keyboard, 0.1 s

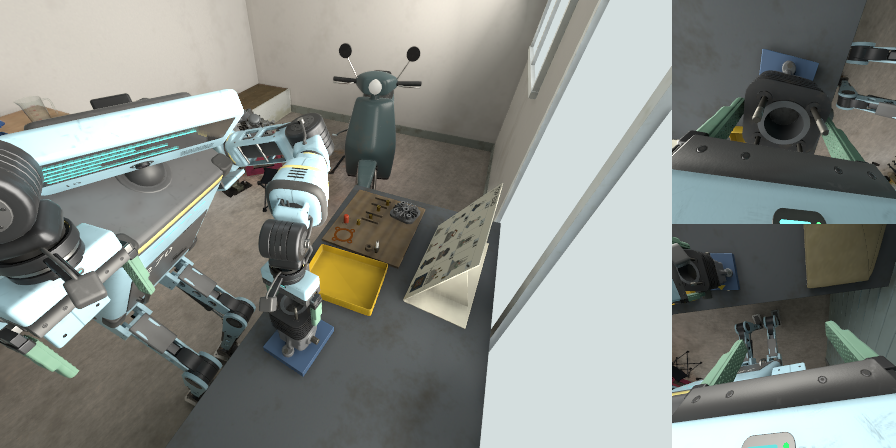R -291 358 204, 0 100 0, -33 0 -95, 110. L -88 587 373, 0 100 0, -85 0 52, 103. Base. Camera 1484, 0 67 74, 100 0 0

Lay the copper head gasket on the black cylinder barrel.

L> r12
